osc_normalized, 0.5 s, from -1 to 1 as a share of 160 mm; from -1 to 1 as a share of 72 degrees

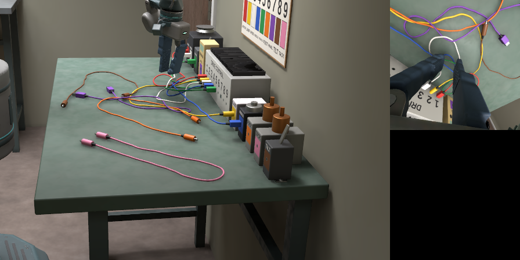R 577 -276 94, -4 12 -99, -35 93 13, 24. Base. Camera -40 -1741 520, 41 84 -36, 90 -43 4

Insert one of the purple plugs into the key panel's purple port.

[-0.488, 0.389, 0.018, -0.008, -0.006, 0.559, 0.47, 0.000, 0.000, 0.000]
